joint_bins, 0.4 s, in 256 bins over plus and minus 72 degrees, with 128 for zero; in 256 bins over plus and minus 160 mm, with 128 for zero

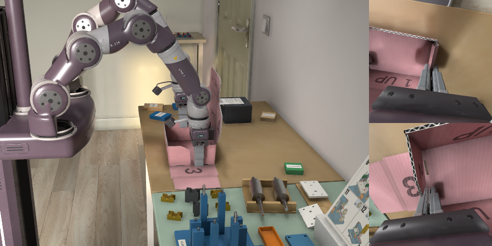R joints -10 39 19 89 -1 32 10, 486 -112 15, 2 0 -100, -1 100 0, 6. L joints -13 29 15 102 1 31 13, 453 97 69, 6 -2 -100, -1 100 -2, 9. Torso joints 603. Base. Camera 327 -1466 646, 8 94 -34, 100 -8 1

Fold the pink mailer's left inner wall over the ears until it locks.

128 128 128 128 128 128 128 10 123 131 126 127 110 132 148 13 128 128 128 128
